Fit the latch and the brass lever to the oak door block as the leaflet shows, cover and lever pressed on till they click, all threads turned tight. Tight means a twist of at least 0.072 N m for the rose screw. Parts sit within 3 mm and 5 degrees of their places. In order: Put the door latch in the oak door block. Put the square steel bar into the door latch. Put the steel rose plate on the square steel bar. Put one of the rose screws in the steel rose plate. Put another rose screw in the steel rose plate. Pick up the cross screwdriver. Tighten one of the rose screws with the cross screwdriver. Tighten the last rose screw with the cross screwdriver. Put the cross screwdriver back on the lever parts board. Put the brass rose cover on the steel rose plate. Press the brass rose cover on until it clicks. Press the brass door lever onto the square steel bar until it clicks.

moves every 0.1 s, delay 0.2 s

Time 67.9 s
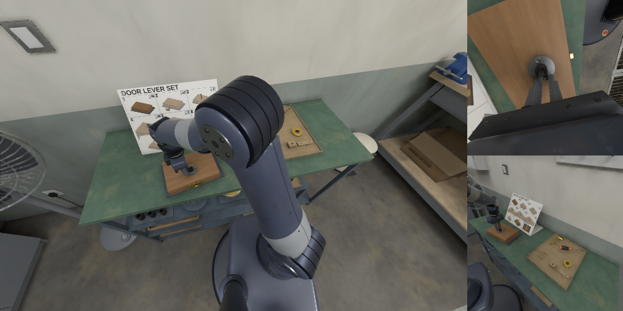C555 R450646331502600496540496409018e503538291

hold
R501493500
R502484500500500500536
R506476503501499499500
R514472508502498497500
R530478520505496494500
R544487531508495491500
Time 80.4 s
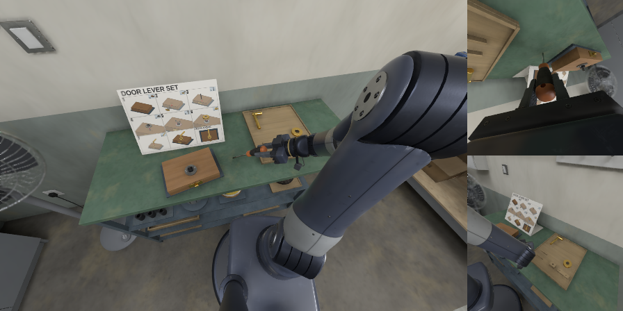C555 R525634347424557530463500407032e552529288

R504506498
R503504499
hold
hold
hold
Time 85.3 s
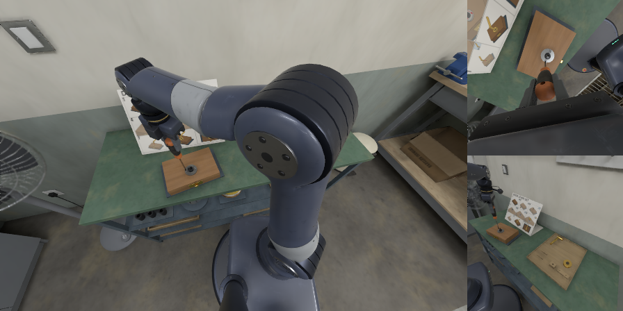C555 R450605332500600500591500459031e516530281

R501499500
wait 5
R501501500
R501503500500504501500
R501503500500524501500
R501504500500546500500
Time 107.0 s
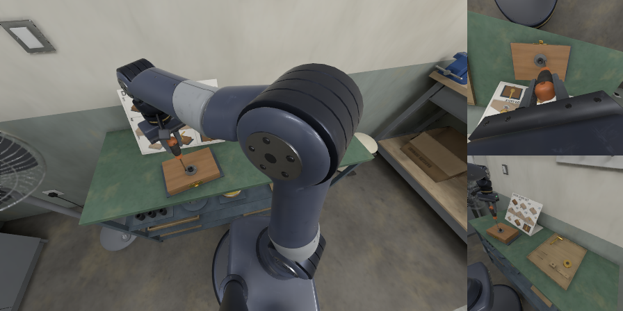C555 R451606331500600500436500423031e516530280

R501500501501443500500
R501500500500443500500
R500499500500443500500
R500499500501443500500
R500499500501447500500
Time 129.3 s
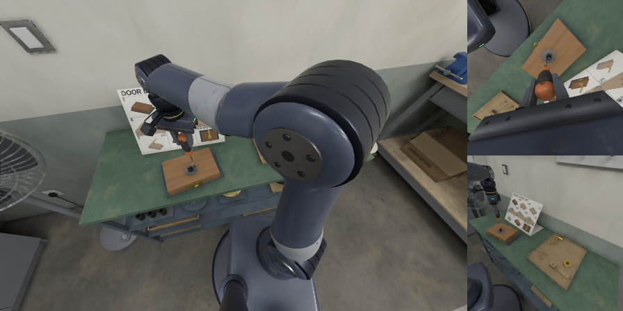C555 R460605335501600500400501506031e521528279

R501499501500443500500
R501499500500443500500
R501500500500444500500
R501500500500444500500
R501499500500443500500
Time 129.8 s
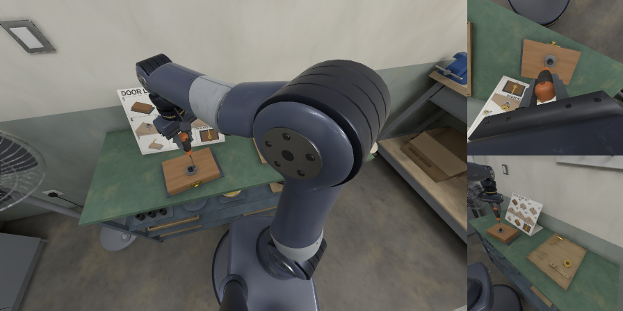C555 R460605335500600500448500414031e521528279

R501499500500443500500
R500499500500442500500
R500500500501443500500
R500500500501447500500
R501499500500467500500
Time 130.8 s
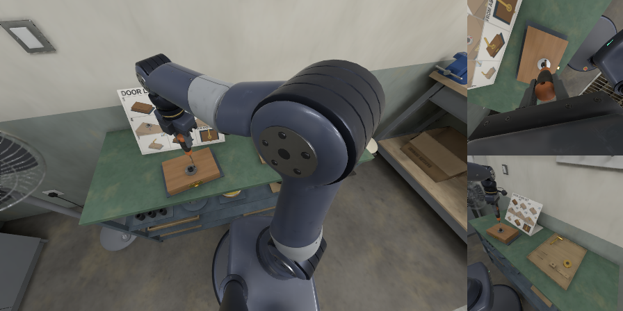C555 R459605336500600500586500450031e520529280

R502505499500523500500
R502502499500546501500
R502503500500556501500
R501503500499557500500
R501503500499557500500
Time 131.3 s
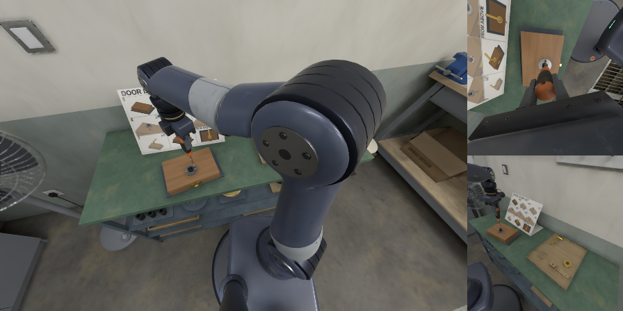C555 R459607335500600500564500423031e520528280

R502503499500557500500
R502503499500558500500
R501503499500557500500
R501503499500558500500
R501503499500558500500
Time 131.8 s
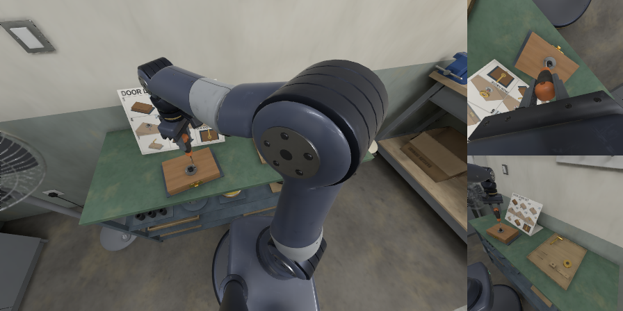C555 R460607335500600500463500407031e520528280

R501503499500558500500
R501503499500557500500
R501503499500558500500
R501503499500558500500
R501503500500558500500
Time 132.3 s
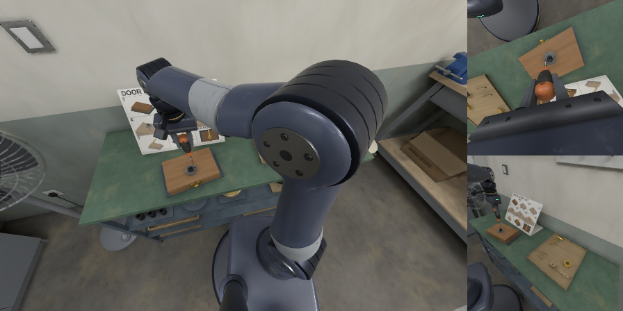C555 R459607335501600500401501489031e520528280

R501503500500558500500
R501503500500557500500
R501503500500558500500
R501503500500558500500
R501503500500558500500
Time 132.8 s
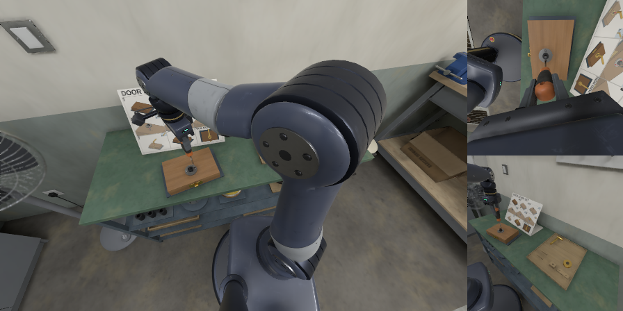C555 R459607335501600500444500583031e520528280

R501503500499558500500
R501502501499554500500
R501498500500534500500
R501494499500509500500
R501494499500478500500
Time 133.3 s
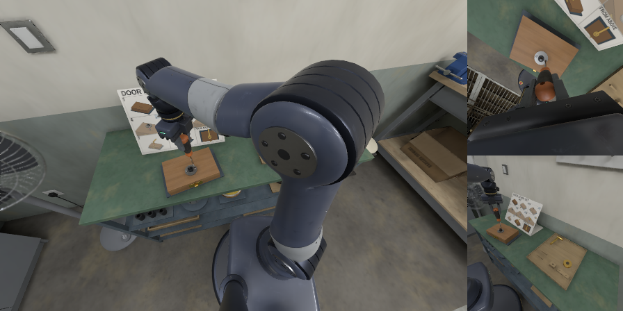C555 R459607335500600500545500589031e520529280

R501497500500455500500
R502499499500445500500
R502499499500443500500
R502499499500444500500
R502499500500444500500
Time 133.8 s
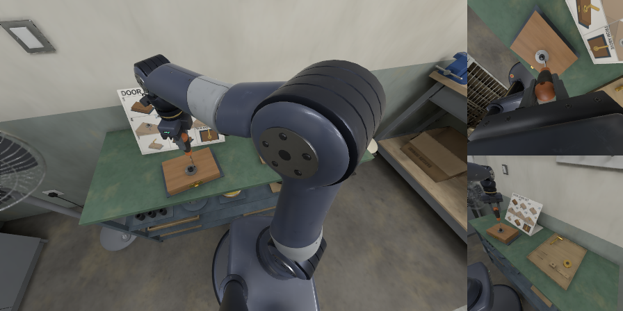C555 R459605335501600500500500600031e520528280

R502499500500443500500
R502499500500443500500
R502499500500443500500
R502500500500443500500
R502500500500443500500
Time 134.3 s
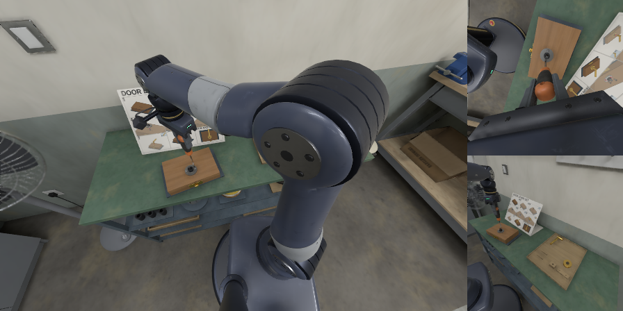C555 R459605335501600500412500548031e520528279

R501499500500444500500
R501499500500443500500
R501499500500443500500
R501499500500443500500
R501499501500444500500
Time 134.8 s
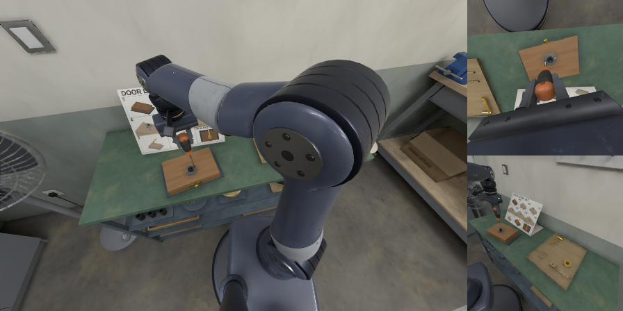C555 R460605335500600500416500445031e520528279

R501500501500443500500
R501500500501443500500
R501499500501444500500
R501499500500443500500
R500499500500443500500
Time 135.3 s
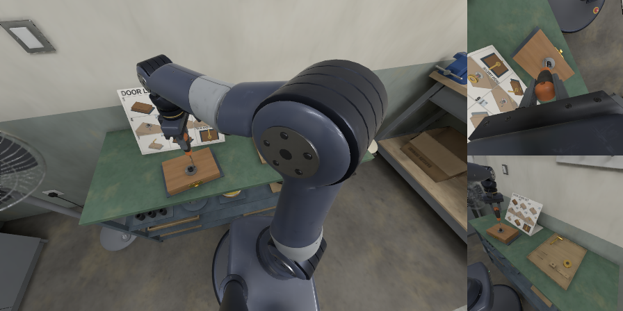C555 R460605335500600500509500400031e520528280

R500499499500447500500
R501499499500467500500
R501500500500489500500
hold
hold
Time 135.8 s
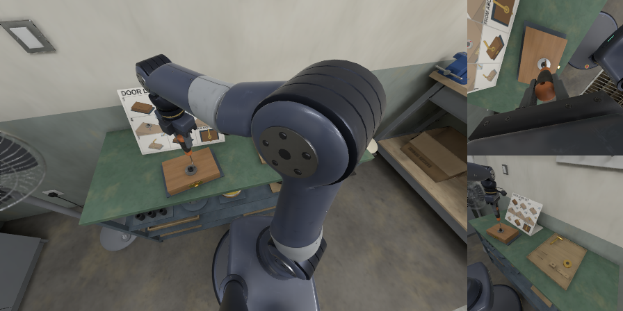C555 R459605335500600500585500448031e520529280

R501503499
R501506499500504500500
R502504500500524500500
R502503500500545500500
R502503499500555500500
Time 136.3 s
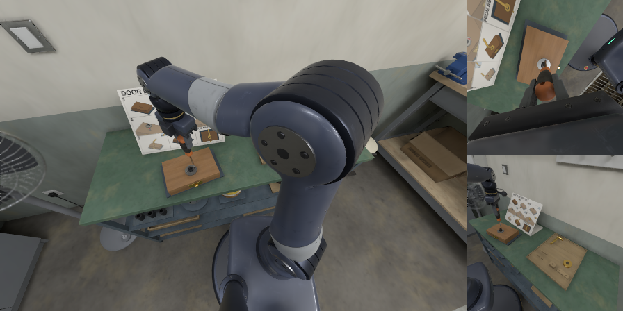C555 R459607335500600500585500447031e520529280

R502503499500558500500
R502503499500558500500
R502503499499557500500
R502503499499557500500
R501503499500557500500
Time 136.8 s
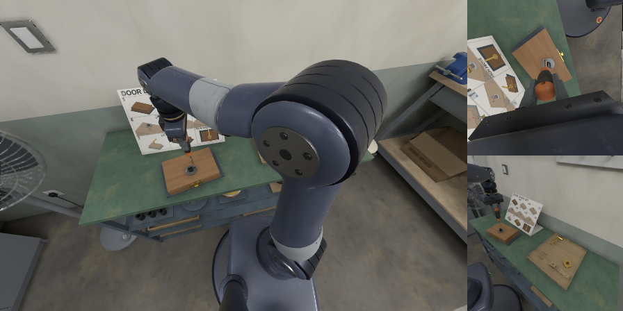C555 R459607335500600500503500400031e520528280

R501503499500558500500
R501503499499558500500
R501503499499558501500
R501503499500558500500
R501503499500558500500
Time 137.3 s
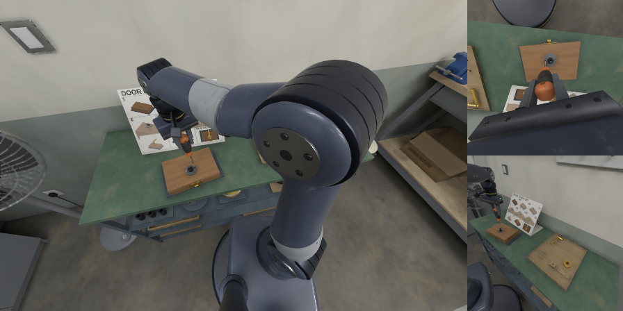C555 R460607335500600500414501450031e520528280

R501503499499557500500
R501503499499558501500
R500503499500557500500
R500503500499558500500
R500503500499558501500
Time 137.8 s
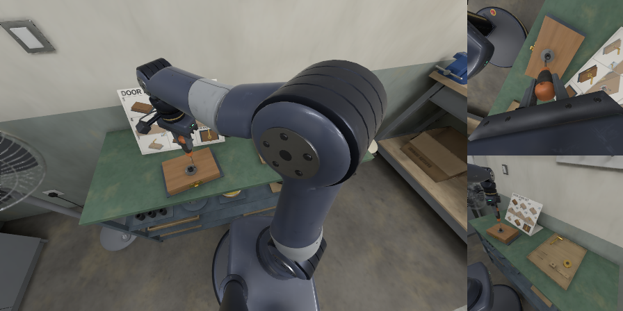C555 R459607335500600500415500553031e520528280

R501503500500558501500
R500503500500557500500
R500503500499558500500
R501502500500554500500
R501498500500533501500
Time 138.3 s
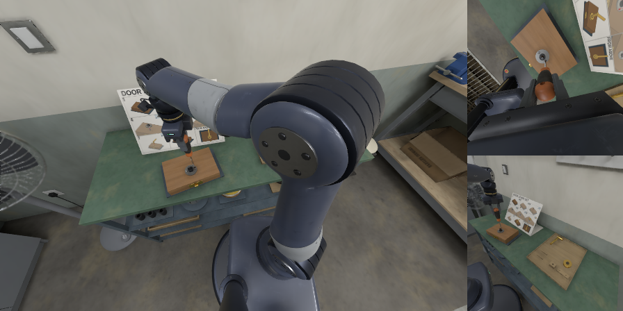C555 R459607335501600500507500600031e520529280

R501494500500508501500
R501494499500478500500
R502497499500455500500
R502499499500445500500
R502499499500444500500
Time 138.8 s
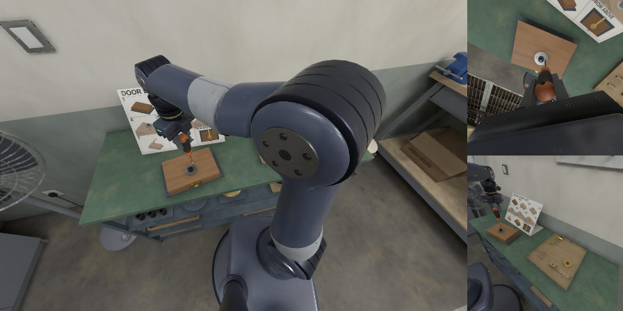C555 R459605335500600500542500591031e520528280

R502499499500444500500
R502499500500443500500
R502499500500443500500
R502499500500443500500
R502499500500443500500
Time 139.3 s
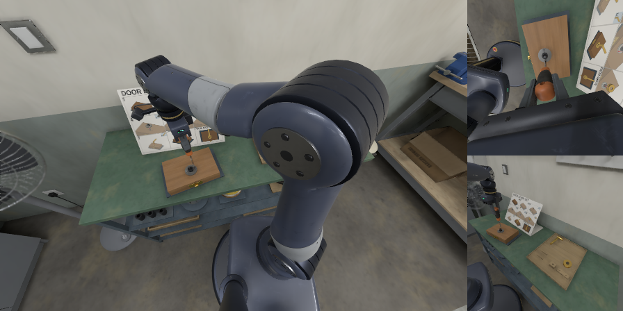C555 R459605335501600500441500581031e520528279

R502499500500444500500
R501500500500444500500
R501500500500443500500
R501499500500442500500
R502499500500443500500
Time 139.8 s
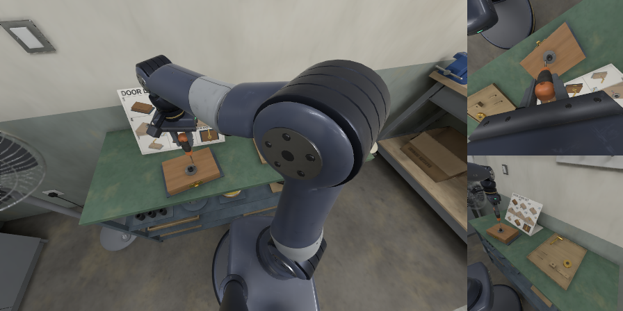C555 R460605335500600500401500487031e520528279

R502499500500444500500
R501499501500444500500
R500499501500443500500
R500500500501443500500
R501500500501443500500
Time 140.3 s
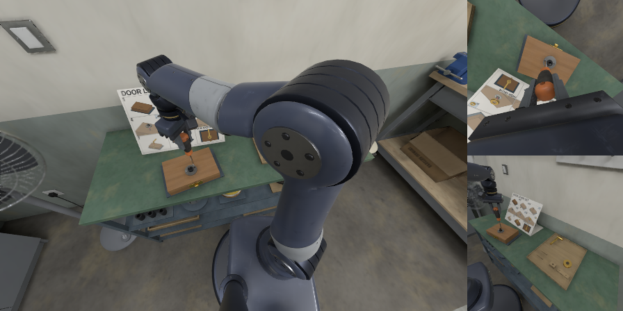C555 R460605335500600500465500406031e520528280

R501499500500443500500
R500499500500443500500
R500499499500448500500
R501499499500467500500
hold
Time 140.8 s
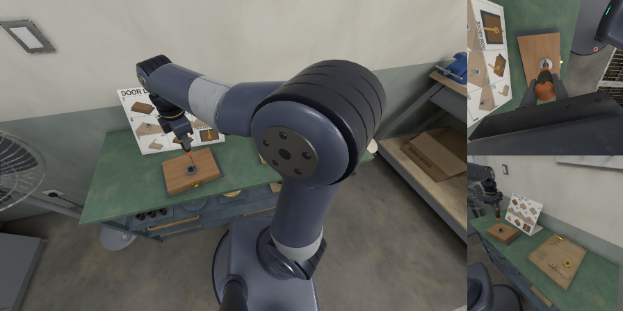C555 R459605336500600500567500426031e520529280

hold
R501500500500500500500
hold
hold
R501503499
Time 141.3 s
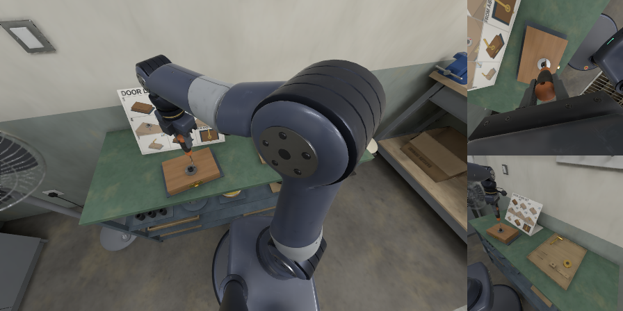C555 R459606335500600500585500448031e520529280

R501506499500504501500
R502504500500524500500
R502503500500545500500
R502503500500555500500
R502503500500557500500
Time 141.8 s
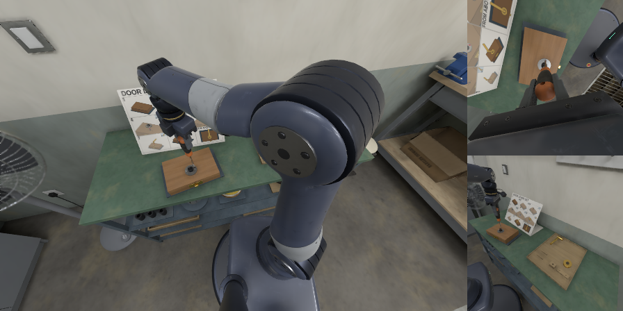C555 R459607335500600500576500436031e520529280

R502503499500557500500
R502503499500558500500
R501503499500558500500
R501503499499557500500
R501503499499558500500
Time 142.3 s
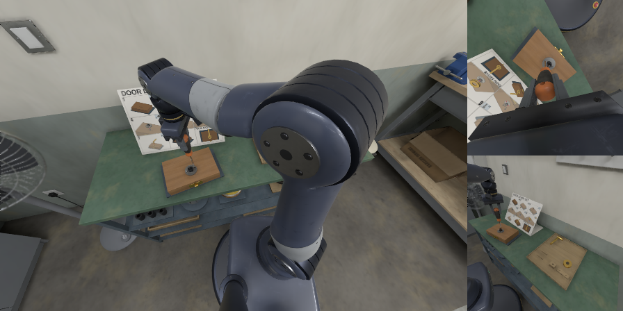C555 R460607335500600501481501402031e520528280

R501503499500558500500
R501503499500558500500
R501503499500558500500
R501503499499557500500
R501503499499557500500
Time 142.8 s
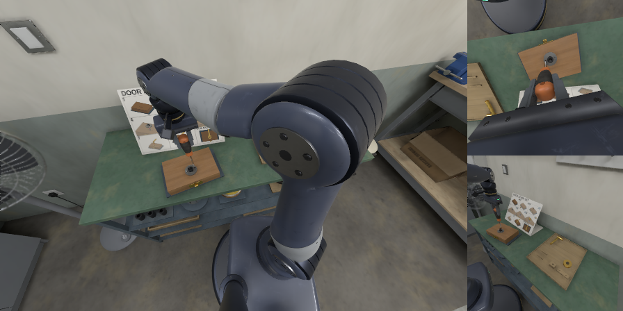C555 R459607335501600501404501471031e520528280

R501503499500558500500
R501503499500558500500
R501503500500558500500
R500503500499558501500
R500503500499558500500
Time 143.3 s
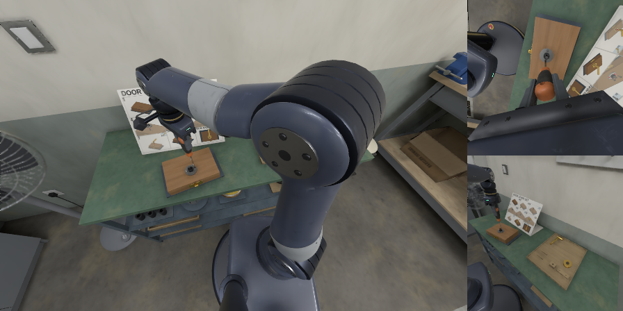C555 R459607335501600500429500570031e520529280

R500503500500557500500
R501503500500558500500
R501503500500554501500
R501499500500533501500
R501495500500508500500
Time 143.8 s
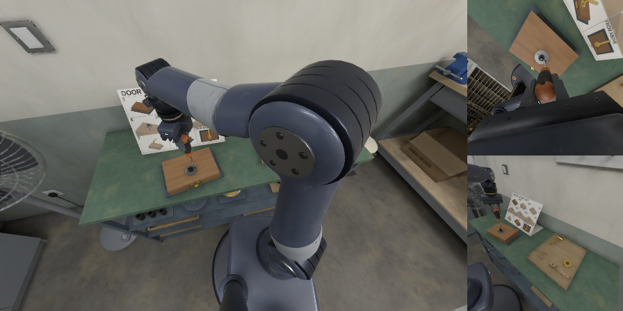C555 R459607335501600500529500596031e519529280

R501494499500479500500
R501496499500455500500
R502498499500445500500
R502499499500443500500
R502500499500444500500
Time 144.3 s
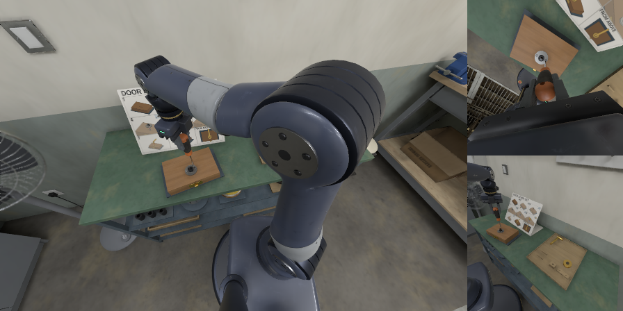C555 R459605335501600500524500597031e520529280

R502500500500444500500
R502499500500443500500
R502499500500443500500
R502499500500444500500
R502499500500443500500
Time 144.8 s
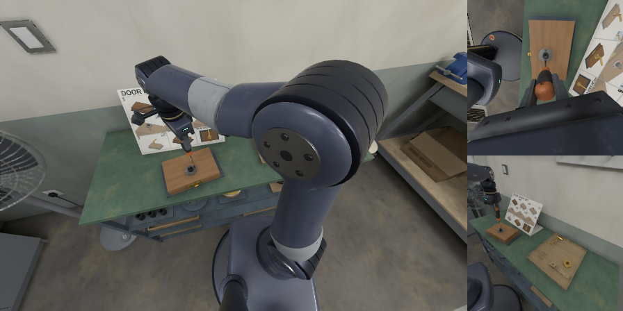C555 R459606335501600500425500567031e520528279

R502499500500443500500
R502499500500443500500
R501499500500444500500
R501499500500443500500
R501500500500443500500
